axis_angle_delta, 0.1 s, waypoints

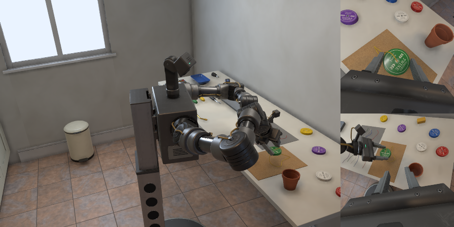R 449 -275 242, 51 43 -74, 65 -76 0, 40. L 539 -105 82, 50 -50 -71, -71 -71 0, 69. Base. Camera -107 -1478 1019, 8 90 -43, 99 -13 -7

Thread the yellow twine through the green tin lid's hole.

right position: 0.0 -0.1 -0.1; rotation: 0.63 -0.10 0.77 0.2
left position: -1.5 0.6 -2.4; rotation: -0.05 -0.05 -1.00 0.6; gripper: 5.5
base: 0.0 0.0 0.1
